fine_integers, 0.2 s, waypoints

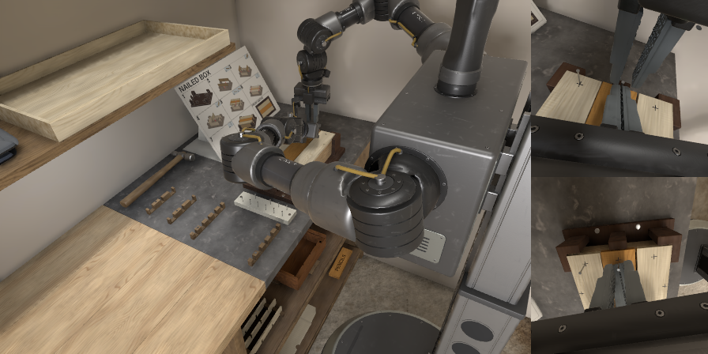R 511 -331 932, 0 0 -100, -99 -16 0, 14. L 511 -316 903, 14 -86 -48, -99 -16 0, 1. Base. Camera -36 672 1589, 48 -62 -62, -83 -56 -9
51121,-33054,93210,-23934,20350,2,1356,51081,-31612,90262,17205,-14539,10103,90,0,0,0

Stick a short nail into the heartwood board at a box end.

50404,-33172,93073,-23940,20349,0,1356,51064,-31609,90186,17186,-14685,10115,0,-2,1,13
